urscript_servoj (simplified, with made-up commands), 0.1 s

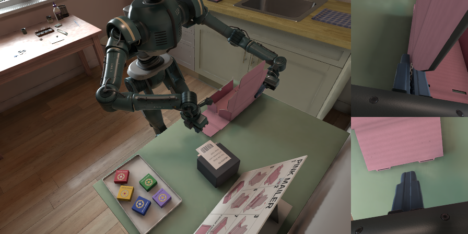R joints 66 48 -74 94 85 -79 -48, 484 -203 35, 0 25 -97, 100 1 0, 0. L joints 48 33 -45 57 119 -79 -88, 549 156 45, -2 -91 -40, -100 1 4, 2. Torso joints 358. Base. Camera 915 -695 783, -53 46 -71, 70 71 -7
right: servoj([1.1486, 0.8382, -1.2847, 1.6362, 1.4781, -1.3865, -0.8408])
right: rq_move(255)
left: servoj([0.8392, 0.5828, -0.7820, 0.9918, 2.0689, -1.3817, -1.5367])
left: rq_move(250)
set_torso([0.358])
set_base([0.000, 0.000, 0.0000])

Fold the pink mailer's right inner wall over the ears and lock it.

right: servoj([1.1200, 0.8479, -1.2715, 1.6316, 1.4993, -1.3483, -0.8579])
left: servoj([0.8252, 0.5654, -0.7459, 0.9491, 2.1165, -1.4122, -1.5812])
left: rq_move(255)
set_base([0.000, 0.000, -0.0002])
